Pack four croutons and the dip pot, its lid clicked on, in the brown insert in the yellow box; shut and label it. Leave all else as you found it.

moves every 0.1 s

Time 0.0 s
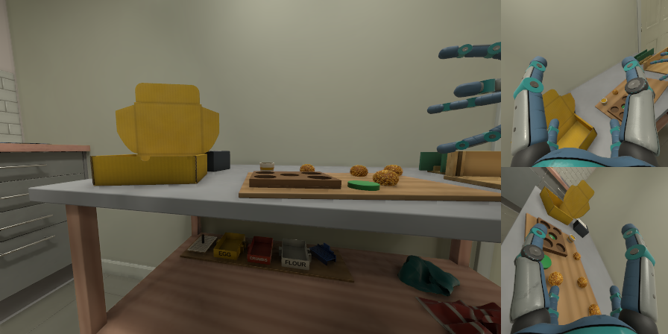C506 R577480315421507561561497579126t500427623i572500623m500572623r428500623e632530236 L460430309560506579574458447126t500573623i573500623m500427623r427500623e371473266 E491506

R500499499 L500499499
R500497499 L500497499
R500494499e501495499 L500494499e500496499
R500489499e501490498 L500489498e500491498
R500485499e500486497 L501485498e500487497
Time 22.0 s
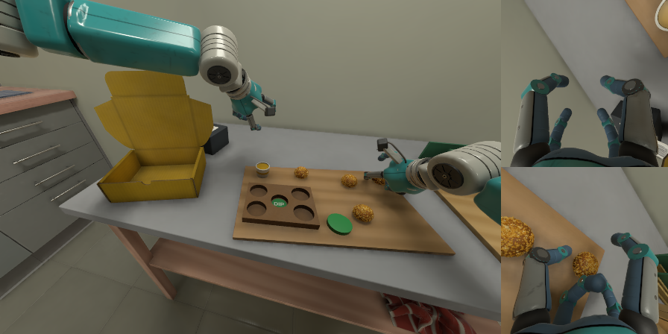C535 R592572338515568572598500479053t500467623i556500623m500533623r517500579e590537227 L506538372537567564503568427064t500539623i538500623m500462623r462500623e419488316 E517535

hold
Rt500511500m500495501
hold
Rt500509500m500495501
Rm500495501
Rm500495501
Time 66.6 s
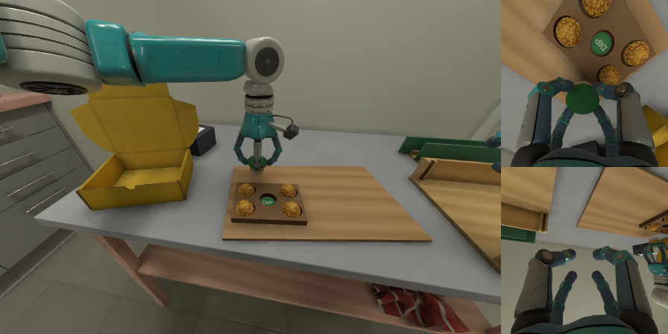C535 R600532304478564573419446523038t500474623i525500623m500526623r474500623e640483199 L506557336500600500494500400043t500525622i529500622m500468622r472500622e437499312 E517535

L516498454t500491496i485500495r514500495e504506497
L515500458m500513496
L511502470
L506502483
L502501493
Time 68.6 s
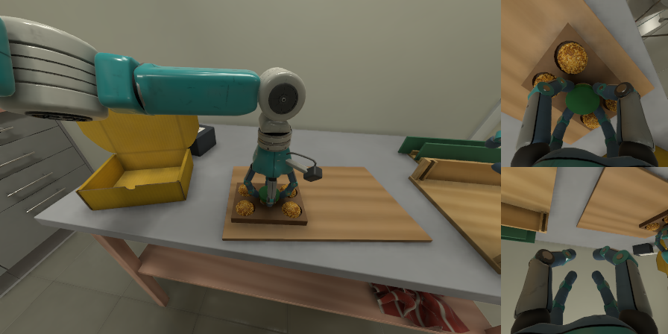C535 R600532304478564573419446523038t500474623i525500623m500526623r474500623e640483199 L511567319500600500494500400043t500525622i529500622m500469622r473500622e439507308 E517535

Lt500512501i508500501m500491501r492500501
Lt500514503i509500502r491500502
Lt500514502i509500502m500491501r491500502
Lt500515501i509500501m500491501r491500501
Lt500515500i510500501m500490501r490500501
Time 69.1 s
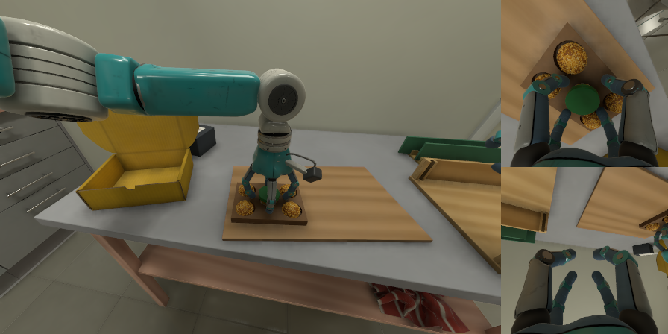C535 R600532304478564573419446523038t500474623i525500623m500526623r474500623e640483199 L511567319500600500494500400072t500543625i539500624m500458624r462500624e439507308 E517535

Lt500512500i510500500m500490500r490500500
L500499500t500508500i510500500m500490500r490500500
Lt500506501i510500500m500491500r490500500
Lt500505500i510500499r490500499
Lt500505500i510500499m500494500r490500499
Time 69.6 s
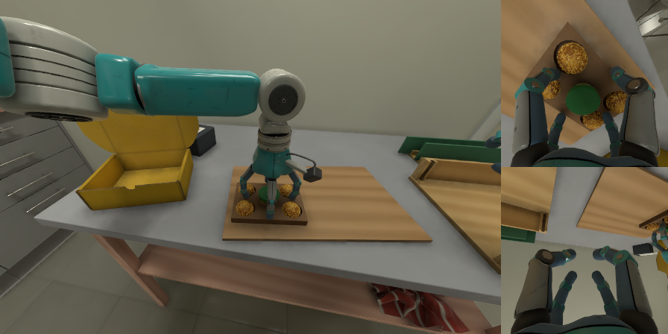C535 R600532304478564573419446523038t500474623i525500623m500526623r474500623e640483199 L511567319500600500494500400098t500556625i554500624m500445624r447500624e439507308 E517535

Lt500505500i510500499m500495500r490500499
Lt500504500i510500498m500495500r490500498
Lt500506500i514500496m500494500r486500496
Lt500507500i514500496m500495500r486500496
Lt500506499i514500495m500495500r486500495
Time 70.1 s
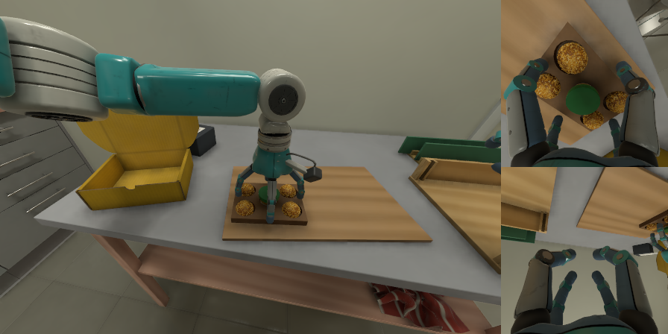C535 R600532304478564573419446523038t500474623i525500623m500526623r474500623e640483199 L511567319500600500494500400115t500566625i572500620m500437624r429500621e439507308 E517535

Lt500507498i511500496m500495499r489500496
L500498500t500507497i509500496m500495499r491500496
Lt500507498i507500497m500495499r494500498
Li506500498m500496499r495500498
L500499500i505500498m500496499r496500499
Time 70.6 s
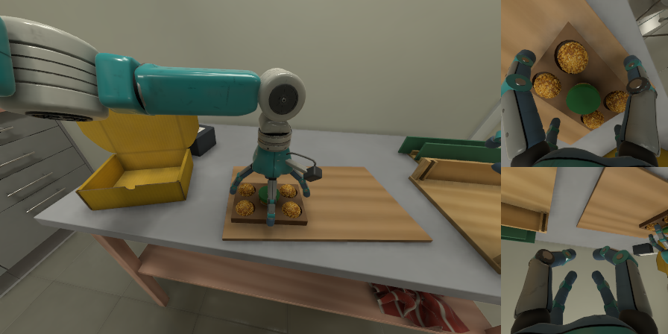C535 R600532304478564573419446523038t500474623i525500623m500526623r474500623e640483199 L511567319500600500494500400126t500575622i585500615m500430623r418500616e440507308 E517535

Li504500498m500496499r496500498
L500499500i505500497r496500498
L500499500m500497499r496500498
L500502500i504500498
L500506499i503500498r497500499
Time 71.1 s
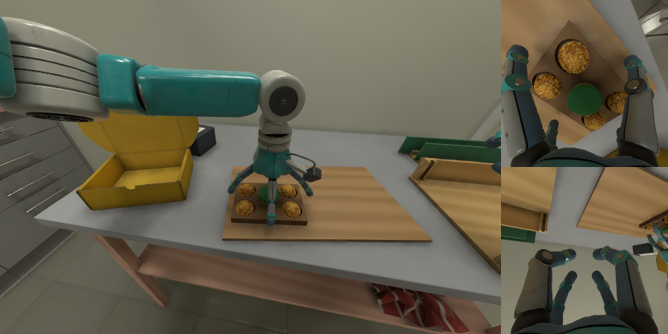C535 R600532304478564573419446523038t500474623i525500623m500526623r474500623e640483199 L511568320500600500494500400126t500575622i591500612m500426622r412500614e440507308 E517535

L500508499m500499500r497500499
L500509499r497500498
L499507499r497500498
L499504500
L500501500
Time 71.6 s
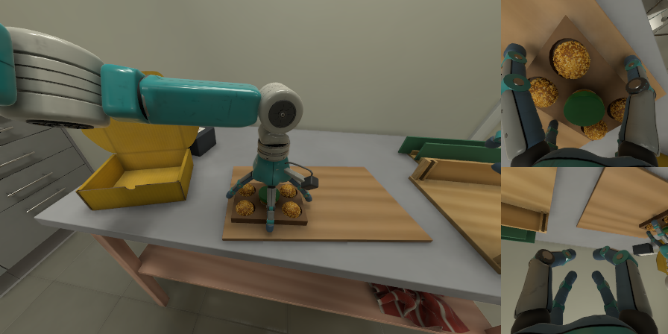C535 R600532304478564573419446523038t500474623i525500623m500526623r474500623e640483199 L511572319500600500494500400126t500575622i592500611m500425622r407500611e440509307 E517535

L500500499
hold
hold
Lt500496500i495500504m500503500r505500503
Lt500498500m500505501r506500504
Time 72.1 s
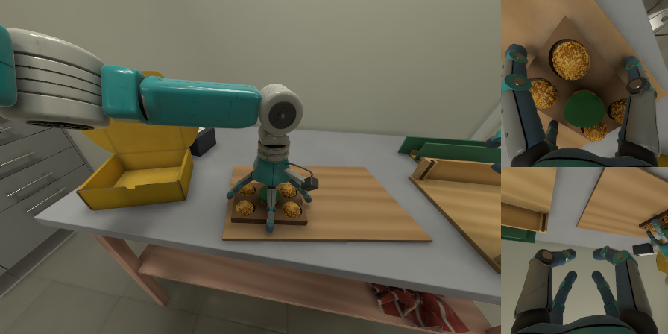C535 R600532304478564573419446523038t500474623i525500623m500526623r474500623e640483199 L511573319500600500494500400126t500573622i590500613m500427622r410500612e440509307 E517535

Lt500497501m500505502r505500504
Lt500495501m500506501
Li499500501m500506501
hold
Lt500496500m500505500
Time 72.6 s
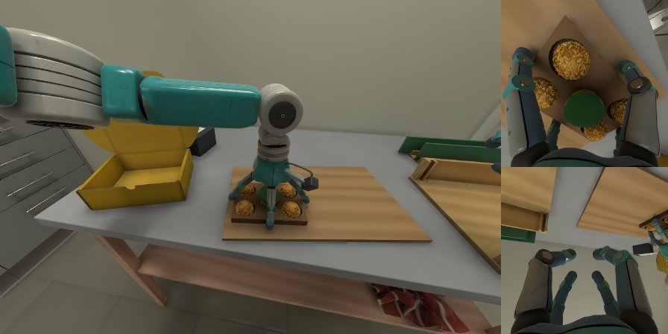C535 R600532304478564573419446523038t500474623i525500623m500526623r474500623e640483199 L511572319500600500494500400119t500567623i587500615m500434624r413500615e440509307 E517535

Lt500495500m500505500
Lt500495500m500506500
Lt500494500m500507500
Lt500493500m500509501
Lt500491501m500512501
Lt500489501m500515502
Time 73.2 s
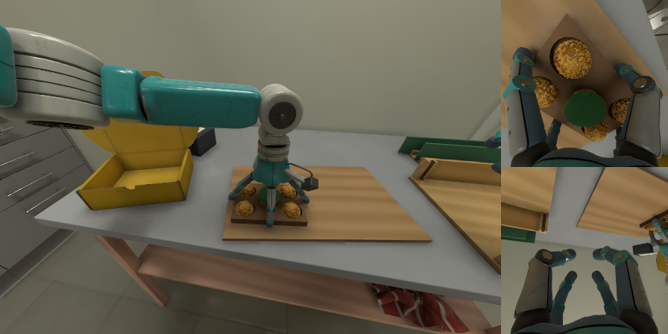C535 R600532304478564573419446523038t500474623i525500623m500526623r474500623e640483199 L511573319500600500494500400111t500562623i587500615m500438623r413500615e440509307 E517535

L499494500t500486501
L496490501t500484502
L487484503500499500500t500482502
L477479505500498500500
L465475507500497500500
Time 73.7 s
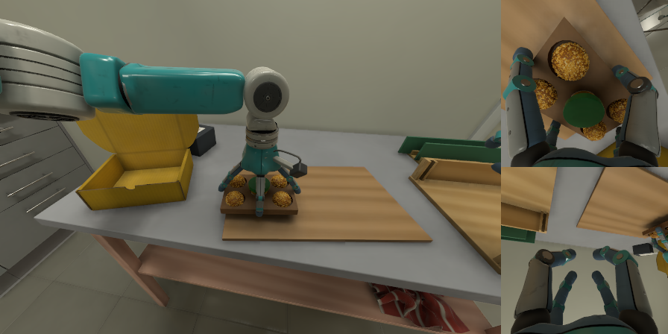C535 R600532304478564573419446523038t500474623i525500623m500526623r474500623e640483199 L504565321500600500496500400109t500558624i587500615m500435623r413500615e434507309 E517535

L457474509500497500500e458485507
L454475511500497500500
L454476511499497500500
L453480510499496500500
L452484511500496500500
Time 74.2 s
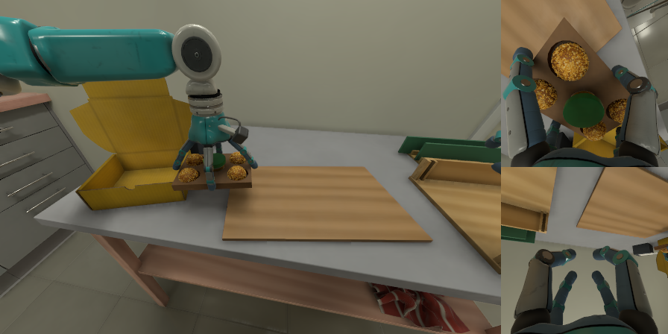C535 R600532304478564573419446523038t500474623i525500623m500526623r474500623e640483199 L478554328501600500503500400109t500558624i587500615m500435623r413500615e410499310 E517535

L450491511500496501500
L449496511500497501500
L449499511500497500500
L448500511500496500500
L448500511500496500500e466484482
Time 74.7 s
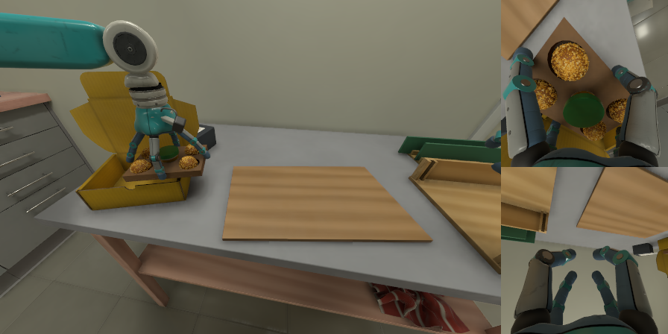C535 R600532304478564573419446523038t500474623i525500623m500526623r474500623e640483199 L450553335500600500510500400109t500558624i587500615m500435623r413500615e388493302 E517535

L450500511500497500500e470482483
L455501511500497500500
L462503511500497500500
L475503509
L487502506500499501500
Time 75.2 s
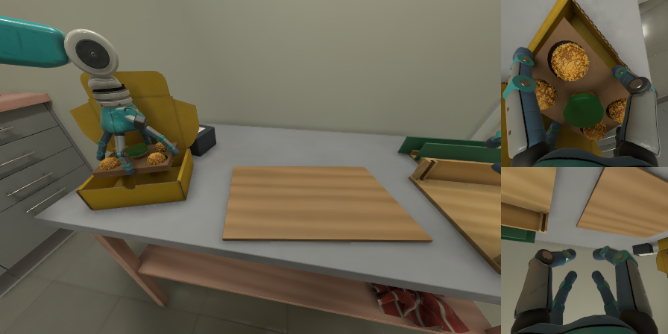C535 R600532304478564573419446523038t500474623i525500623m500526623r474500623e640483199 L430555341500600500514500401109t500558624i587500615m500435623r413500615e376487295 E517535

hold
hold
hold
L500498500
hold
L500501499
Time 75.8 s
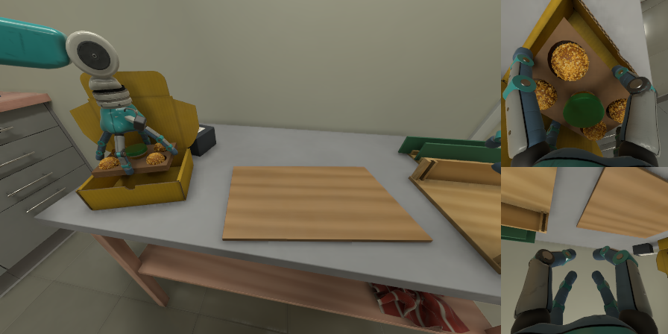C535 R600532304478564573419446523038t500474623i525500623m500526623r474500623e640483199 L430555342499600500514500401109t500558624i587500615m500435623r413500615e376487295 E517535

L499505498501502499500
L498513497
L498522498500501500500
L499527498
L500527499
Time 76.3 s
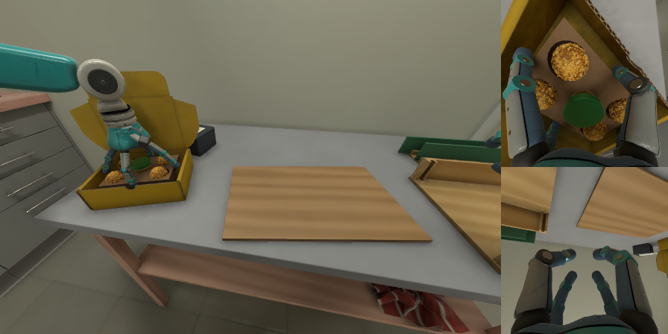C535 R600532304478564573419446523038t500474623i525500623m500526623r474500623e640483199 L429566341500600500512500401109t500558624i587500615m500435623r413500615e377492294 E517535

L500523499
L500517499
L500511499
L500507500
L499503500
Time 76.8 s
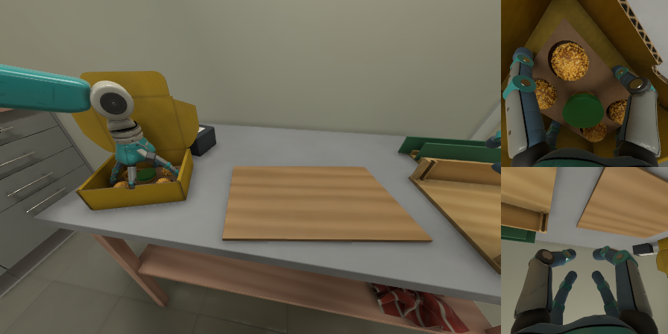C535 R600532304478564573419446523038t500474623i525500623m500526623r474500623e640483199 L429574341500600500512500401109t500558624i587500615m500435623r413500615e379497294 E517535

L500501499
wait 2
Lt500499501m500498500
Lt500502501m500496500r501500500
Lt500500501r502500500
Lt500499502r502500501
Lt500499501m500501500
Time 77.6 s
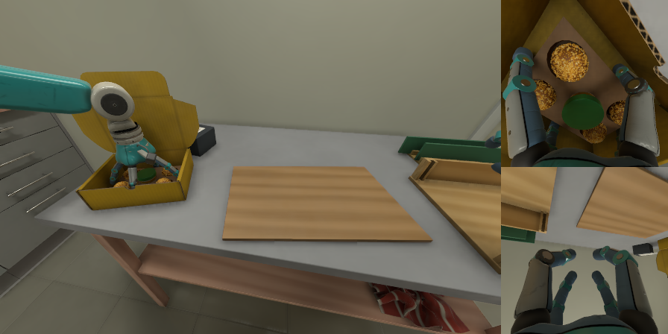C535 R600532304478564573419446523038t500474623i525500623m500526623r474500623e640483199 L429575341500600500512500401116t500560626i587500615m500431623r413500615e379497294 E517535

Lt500501501m500502500r503500502
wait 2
Lt500506497m500502500r500500501
Lt500510495m500503501r502500502
Lt500506497m500504501
Lt500499500
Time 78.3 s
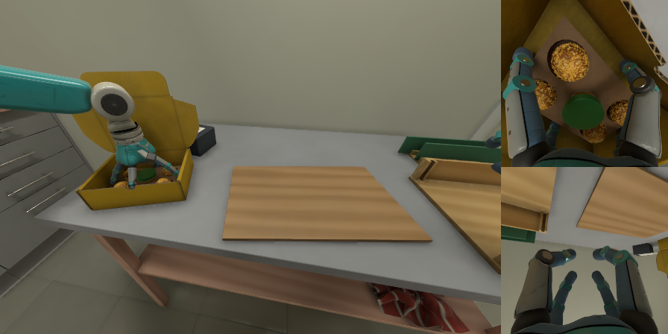C535 R600532304478564573419446523038t500474623i525500623m500526623r474500623e640483199 L429575341500600500512500401122t500568623i587500615m500433623r413500615e379497294 E517535

L500497499t500496502m500504501r504500502
L500491499r504500503
L500483500r504500502
L499472500m500502501r501500500
L499465500m500499500r498500498
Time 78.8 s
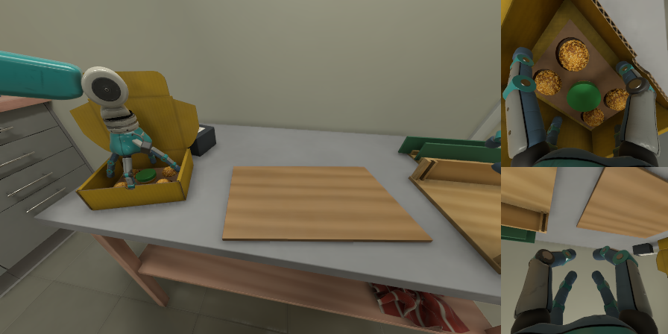C535 R600532304478564573419446523038t500474623i525500623m500526623r474500623e640483199 L429566341500600500512500401115t500564625i587500615m500436624r417500617e377493294 E517535

L500473500t500502499m500497500
L500488499
L500497500t500503499m500497499r498500499
hold
Lm500499500
hold
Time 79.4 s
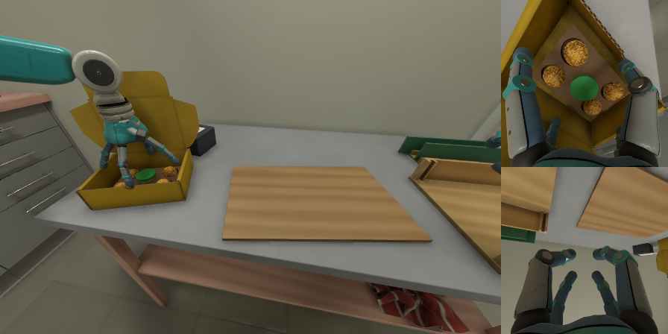C535 R600532304478564573419446523038t500474623i525500623m500526623r474500623e640483199 L429561341500600500512500401122t500568623i587500615m500432623r413500615e376490294 E517535

L500495499
L500489499
L500489500
L500495499
hold
hold
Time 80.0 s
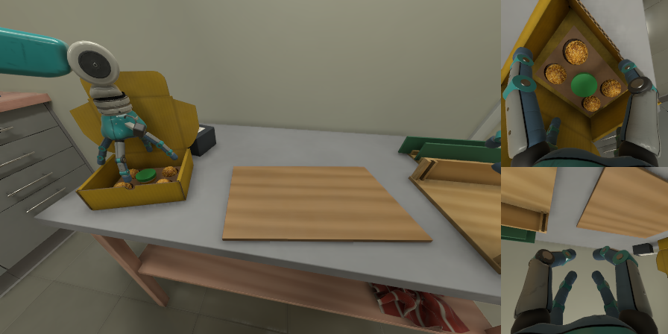C535 R600532304478564573419446523038t500474623i525500623m500526623r474500623e640483199 L429558341500600500512500401122t500568623i587500615m500432623r413500615e376489294 E517535

L497497499502502501500t500498500i489500506m500501500r511500506
L494495498505505502500t500489500i475500508m500510500r525500508
L490493496508509505500t500488500i475500507m500512500r525500507
L486490494511512507500i482500503m500511500r519500503
L483488494514514508500t500495500i487500501m500511500r514500501
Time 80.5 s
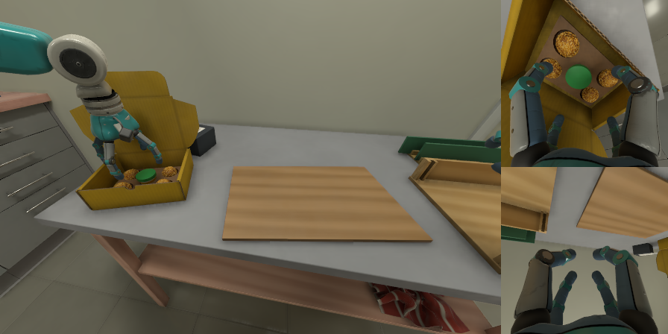C535 R600532304478564573419446523038t500474623i525500623m500526623r474500623e640483199 L425556340494599512499512401100t500556624i562500623m500443623r438500623e372485291 E517535

L481488494515514508500t500496500i488500500m500511500r513500500
L481488494515515508500i489500500m500511500r512500500
L480488494514515509500t500496500i489500500m500511500r512500500
L480490494514515509500t500494500i489500500m500512500r512500500
L480492494515515508500t500492500i489500500m500512500r512500500
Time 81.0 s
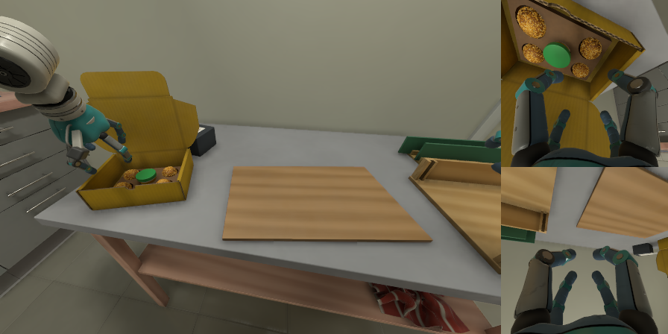C535 R600532304478564573419446523038t500474623i525500623m500526623r474500623e640483199 L414550338486590542468536413078t500550624i546500624m500459624r456500623e363475281 E517535

L481498494515515508500t500492500i488500500m500505500r511500500
L481503494515515509500t500492500i495500500m500505500r505500500
L483508493514514508500t500489500i494500500r505500500
L487510493513513507500t500497499i494500499m500507498r506500499
L491508494510510506500t500489497i481500494m500517494r519500494
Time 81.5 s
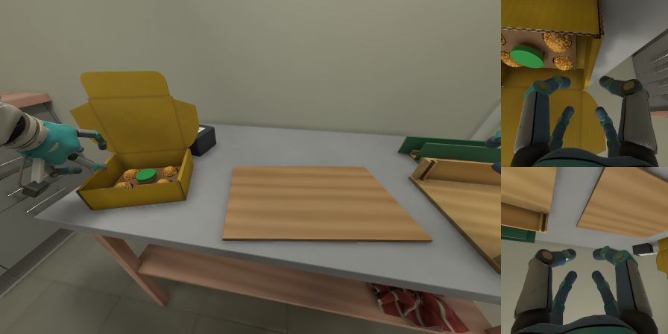C535 R600532304478564573419446523038t500474623i525500623m500526623r474500623e640483199 L405552335489572568441550437056t500537623i534500623m500468623r467500623e358471272 E517535

L495505496506506503500t500497499i497500499m500502499r502500499
L498502498503503501500t500490498i490500497m500508498r509500498
Lt500500502i508500503m500491503r491500503
Lt500501501i507500502
hold
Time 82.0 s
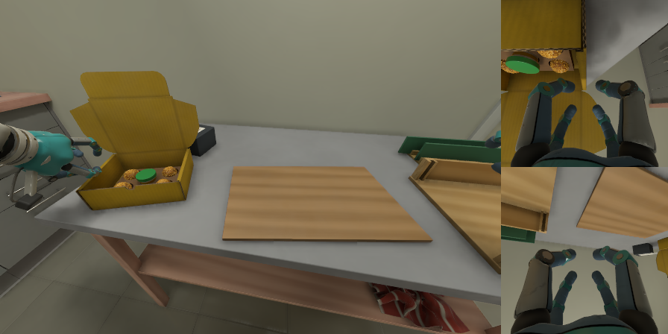C535 R600532304478564573419446523038t500474623i525500623m500526623r474500623e640483199 L403554334492568573435552444046t500531623i529500623m500471623r471500623e357472270 E517535

L500499500t500496500i496500500m500504500r504500500
L500504501i496500500m500505500r505500500
L500511503i495500500m500505500r505500500
L499518504t500496500i496500500m500505500r505500500
L499523505t500496500i496500500m500505500r505500500
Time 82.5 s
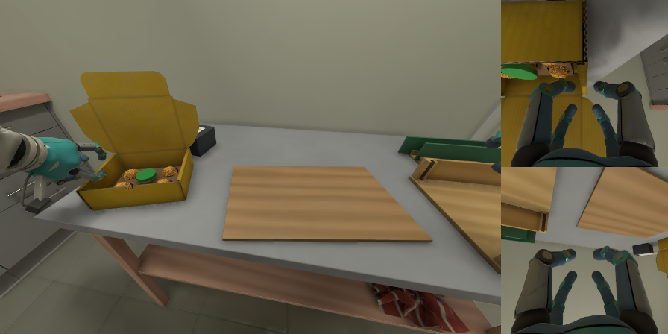C535 R600532304478564573419446523038t500474623i525500623m500526623r474500623e640483199 L403559335491568573436552444039t500527623i527500623m500474623r474500623e357476271 E517535

L499521504t500496500i496500500m500505500r505500500
L499515503t500496500i496500500m500505500r505500500
L499508502t500496500i496500500m500505500r505500500
Lt500496500i496500500m500505500r505500500
Lt500496500i496500500m500505500r505500500
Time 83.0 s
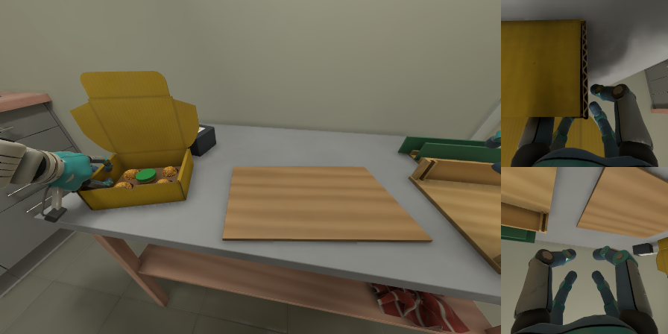C535 R600532304478564573419446523038t500474623i525500623m500526623r474500623e640483199 L403566337491568573436552444025t500520623i521500623m500482623r481500623e358483272 E517535

Lt500496500i495500500m500505500r505500500
Lt500496500i495500500m500505500r505500500
Lt500496500i495500500m500500499r505500500
Lt500496500i495500500m500499499r501500499
Lt500496500i500500499r500500499
Li500500499
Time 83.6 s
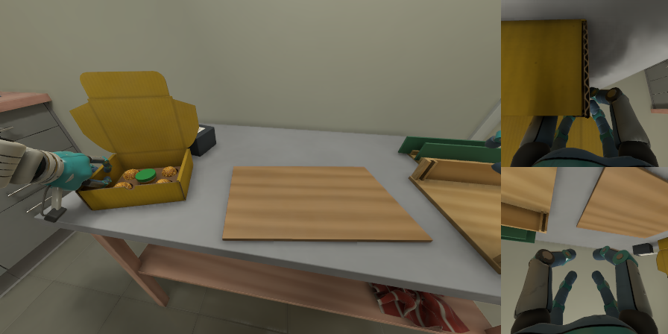C535 R600532304478564573419446523038t500474623i525500623m500526623r474500623e640483199 L403566337492568573436552444017t500513623i516500624m500483623r485500623e358483272 E517535

Lt500494496i487500494m500511495r513500494
Lt500487492i476500487m500522488r523500487
Lt500482488i470500480m500528482r529500481
Li472500481m500525483r527500482
Li473500482
L500498499
R499499501500498500500 L500495499500500499500
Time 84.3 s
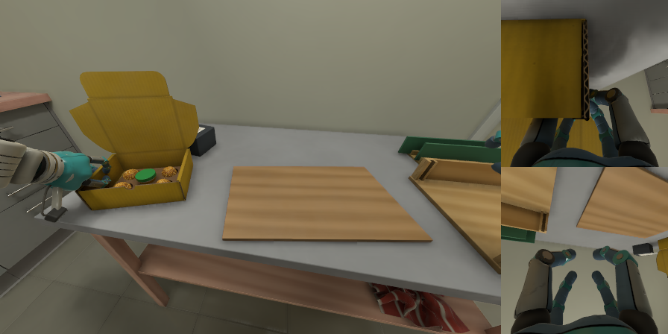C535 R600532304478564573419446523038t500474623i525500623m500526623r474500623e640483199 L403566337491568573436552444011t500511622i513500622m500487622r488500622e358483272 E517535

R498498502500496500500 L501490499500500498500
R496498504500493500500 L505482499500500497500
R495498506500490500500 L513477498501501497500
R494497508500488500500 L527479497501503497500e503497506
R494497508500487500500 L540485496500505498500e507509512
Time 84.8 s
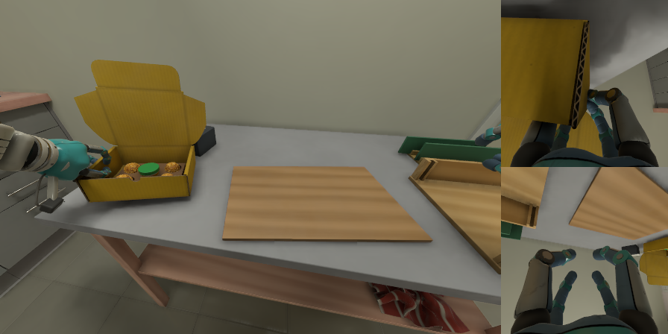C535 R598531307467564569417446511038t500474623i525500623m500526623r474500623e640481204 L410558336496568573437555445011t500511621i513500622m500486622r489500622e358479273 E517535

R494498508500487500500 L549491496500506499500e512522517
R493498508500488500500 L553496495500507499500
R493497508500488500500 L555498495500507499500
R494497508500487500500 L554499494500507499500
R494497508501487500500 L554499494501508499500
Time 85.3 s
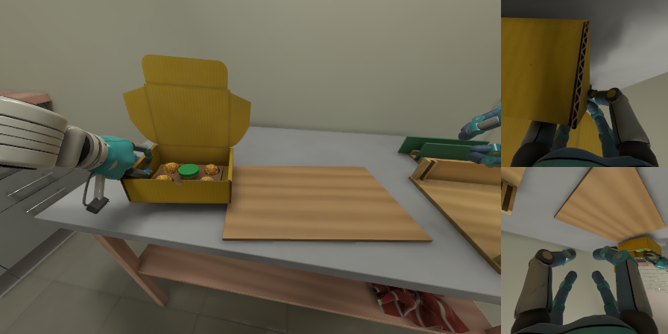C535 R594530311452565559416446491038t500474623i525500623m500526623r474500623e638484211 L438556333505569573431555453011t500511621i513500622m500486622r489500622e368496282 E517535

R493497508501487500500 L554498495501508499500t500485490m501526482r527500481e531529521
R493497508500488500500 L554498495500507499500
R494498508500488500500 L555498494500507498500
R494497508500488500500 L554499494500508498500
R493497507500487500500 L553498494500508499500
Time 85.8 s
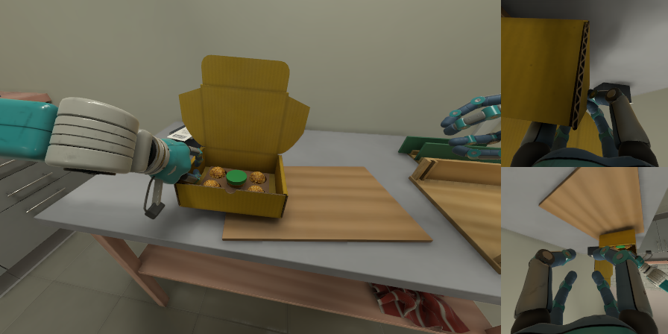C535 R590530316439564546421445471038t500474623i525500623m500526623r474500623e635490220 L469556330516568571425555464011t500511621i513500622m500486622r489500622e388511293 E517535

R493497508500487500500 L554498494500507499500e545516517
R493497508500488500500 L554499495500507499500e546512515
R493497508500488500500 L551500495500507499500e543511510
R493497507500488500500 L545502494500506499500e539509506
R494498507500489499500 L533506495500504499500t500485492m501526482
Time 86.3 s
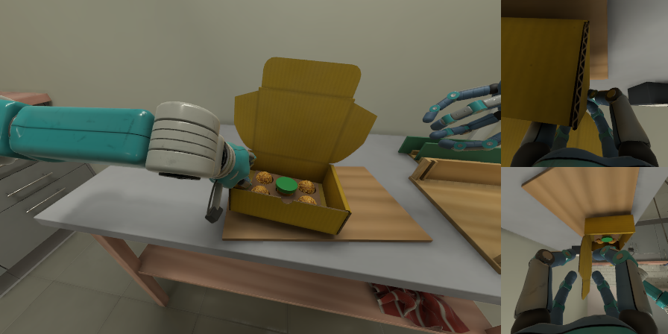C535 R587529320429564530431445453038t500474623i525500623m500526623r474500623e629492232 L497557327525568569421555474011t500511621i513500622m500486622r489500622e412518299 E517535

R495498506500492499500 L521509497501502500500m501526482
R496498503500495500500 L510510498501501502500t500485491m501526481
L504509499501501502500i474499483m501526482
L501506499500500502500m501526482
L500503498500500501500m501526482
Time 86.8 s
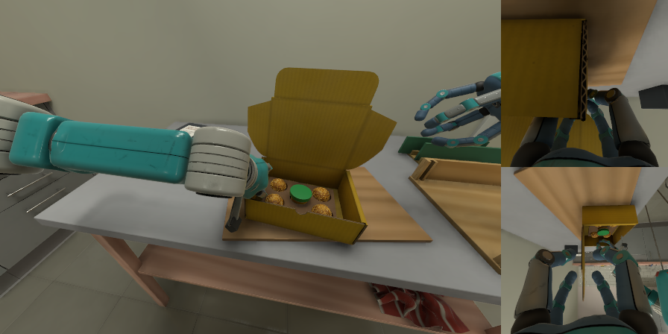C535 R585528322427564524435445447038t500474623i525500623m500526623r474500623e626492237 L504563327524568569418553476011t500511622i513500623m500487622r489500622e419521299 E517535

Lm501526482
Lm501526482
Lm502526482r527500480
Lm502526482
L500499499500500501500t500489493i479500487m501520487r522500486
Lt500496498i492500497m500507497r508500496
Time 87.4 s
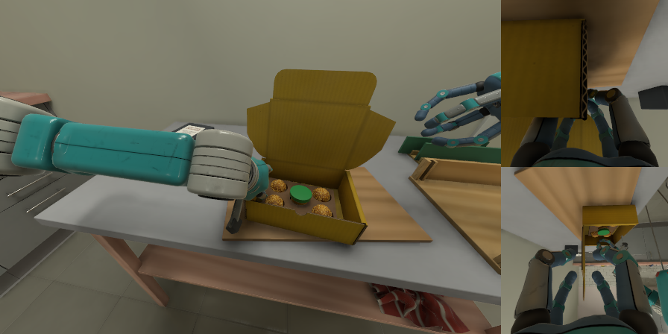C535 R585528322427564524435445448038t500474623i525500623m500526623r474500623e626492237 L504563327523568569418552476011t500511622i513500623m500487622r488500622e420521298 E517535

Lt500501500i501500500m500499500r499500500
Lt500502500i502500500m500498500r498500500
Lt500503500i503500500m500497500r497500500
Lt500504500i503500500m500496500r496500500
Lt500512500i511500499m500488500r487500500
Li510500500m500490501r486500500
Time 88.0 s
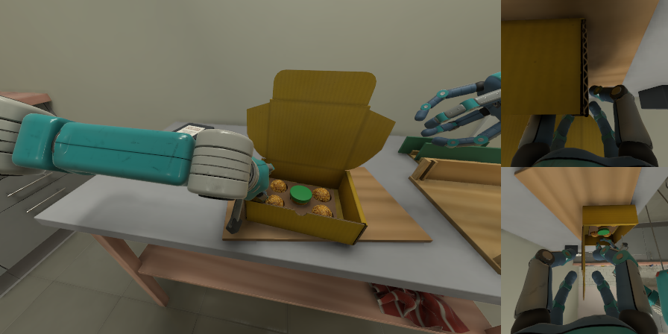C535 R585528322427564524435445448038t500474623i525500623m500526623r474500623e626492237 L504563326523568569418552476029t500521622i521500623m500478622r479500623e420521299 E517535

L499499500t500507501i507500500m500494501r491500500
Lr497500500
hold
L500495499
R499499500 L500490499
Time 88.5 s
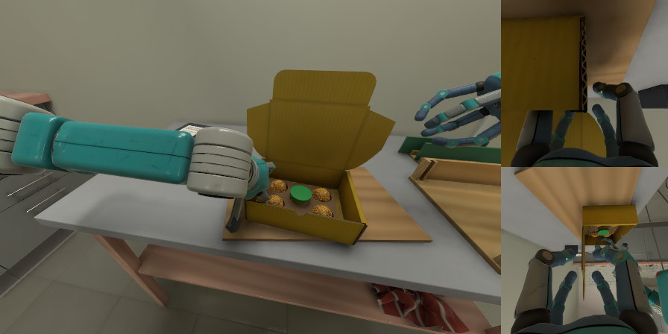C535 R585528322427564524435445448038t500474623i525500623m500526623r474500623e626492237 L504562327523568569418552476037t500525623i526500623m500475623r474500623e420521299 E517535

R498500500 L500481500500502500500
R498501500 L500473500500506500500
R498501499 L500470501500512500500
R497501499 L499472502501518499500e478474514
R497501500 L495476505501522499500
